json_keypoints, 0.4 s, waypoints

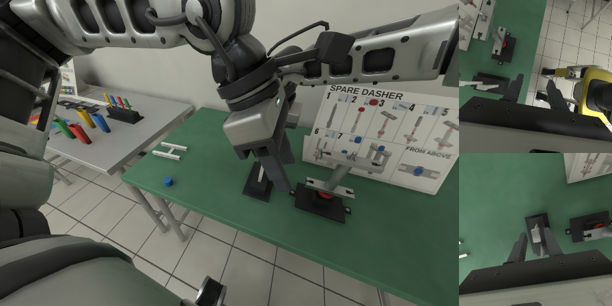R 515 68 172, 25 0 -97, 3 -100 0, 35. L 294 18 275, 2 -50 -86, -100 -3 0, 48. Base. Head 24 43. Camera 116 33 456, 67 29 -68, 40 -92 0
{"right": {"points": [484.6, 67.2, 288.2, 514.4, 95.1, 172.1, 515.9, 40.5, 172.2]}, "left": {"points": [292.0, 77.9, 378.4, 260.3, 16.5, 274.7, 328.0, 18.9, 274.7]}, "base": [0.0, 0.0, 0.000], "head": [0.413, 0.749]}

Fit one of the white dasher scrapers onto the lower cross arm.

{"right": {"points": [484.4, 67.5, 277.0, 514.3, 95.5, 160.9, 515.8, 40.9, 161.0]}, "left": {"points": [292.2, 78.0, 378.2, 260.5, 16.6, 274.4, 328.2, 18.9, 274.5]}, "head": [0.410, 0.749]}
